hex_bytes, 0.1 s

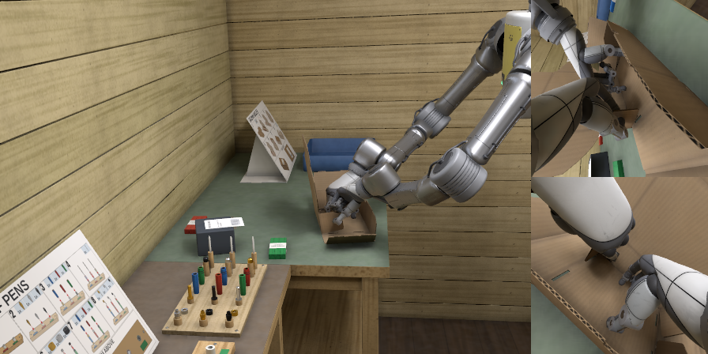R 212 702 1945, -1 100 0, -97 -1 -24, 46, tips 11 6 133, 17 91 135, 7 47 79, -11 44 70. L 175 678 1843, -64 76 -7, 16 5 -99, 0, tips 18 -43 122, 20 -56 123, 7 -49 68, -11 -46 60. Base. Camera 720, -1 27 96, 100 5 0

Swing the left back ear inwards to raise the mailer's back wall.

7F98037FF80080080089880080080080080080080080080080080080081F8027F8800800800FFF800800800800800800800800800800800800800800800
